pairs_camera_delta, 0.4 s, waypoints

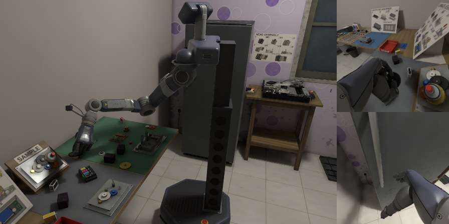R 178 -306 2189, -32 60 73, 80 -24 55, 96, tips 15 -12 123, 21 106 124, 4 106 125, -13 107 122, -28 104 102. L -429 189 1078, -47 87 18, -36 -37 86, 6, tips 17 -31 107, 19 -61 108, 7 -44 68, -10 -41 60, -21 -41 54. Base. Camera 733, 1 -92 -40

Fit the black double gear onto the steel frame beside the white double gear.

R: position x=+5 y=-1 z=-4 rotation rx=+0.2 ry=-0.1 rz=+0.3 thumb thumb_x=+0 thumb_y=+0 thumb_z=+0 | L: position x=+5 y=-1 z=-3 rotation rx=+0.2 ry=-0.1 rz=+0.3 grip=-6 thumb thumb_x=+0 thumb_y=-3 thumb_z=-1 index index_x=+0 index_y=+4 index_z=-2 middle middle_x=+0 middle_y=+0 middle_z=-1 ring ring_x=+0 ring_y=+0 ring_z=+0 little little_x=+0 little_y=+0 little_z=+0 | base forward=-76 left=+35 turn_left=+0.4
